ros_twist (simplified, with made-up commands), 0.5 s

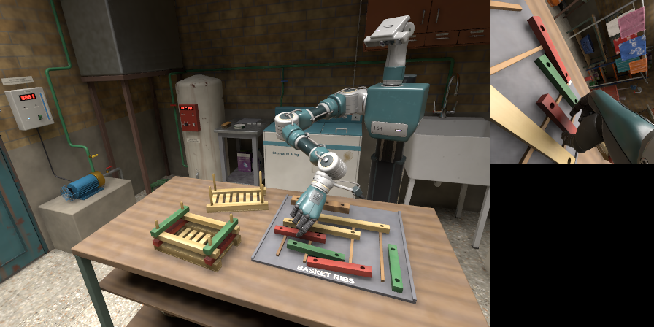R 660 -87 908, 12 -42 -90, 96 27 0, 19, tips 15 23 124, 15 70 125, 7 43 74, -10 40 66, -21 39 60. Base. Camera 1298 237 1427, -71 -60 -38, -62 78 -6

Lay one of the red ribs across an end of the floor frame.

twist: {linear: {x: 0.002, y: -0.004, z: -0.018}, angular: {x: 0.00, y: 0.00, z: 0.00}}
gripper: {position: 0.019}
thumb: {thumb_x: 0.000, thumb_y: 0.000, thumb_z: 0.000}
index: {index_x: 0.000, index_y: 0.000, index_z: 0.000}
middle: {middle_x: 0.000, middle_y: 0.000, middle_z: 0.000}
ring: {ring_x: 0.000, ring_y: 0.000, ring_z: 0.000}
little: {little_x: 0.000, little_y: 0.000, little_z: 0.000}
cmd_vel: {linear: {x: 0.000, y: 0.000}, angular: {z: 0.000}}
